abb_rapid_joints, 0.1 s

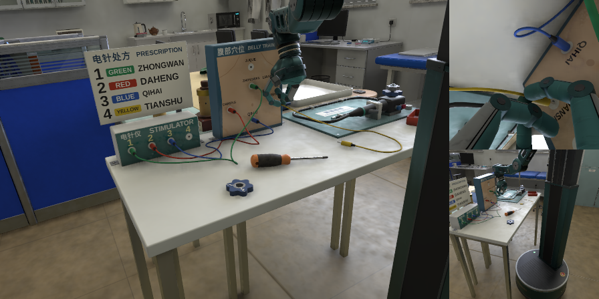R joints 81 30 57 -9 -107 -25, 159 -459 83, 18 -26 -95, 52 -79 32, 16, tips 0 30 106, 8 5 137, -9 5 137. Torso joints 814. Base. Camera 231 481 348, 11 -92 -39, -99 -8 -7
MoveAbsJ [80.5,30.2,57.0,-8.9,-106.9,-25.0], vmax, fine, tool0;
g_MoveTo 16.0;
Set_thumb [0.0,29.6,106.3];
Set_index [8.0,4.6,136.7];
Set_middle [-8.7,5.0,136.8];
Set_torso [814.4];
Set_base [0.0,0.0,0.0];

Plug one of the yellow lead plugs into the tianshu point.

MoveAbsJ [80.1,31.7,54.8,-8.7,-106.1,-24.5], vmax, fine, tool0;
g_MoveTo 1.1;
Set_thumb [0.0,29.3,107.0];
Set_index [-2.0,-0.8,129.4];
Set_middle [2.1,-0.9,128.3];
Set_base [0.1,0.0,0.0];
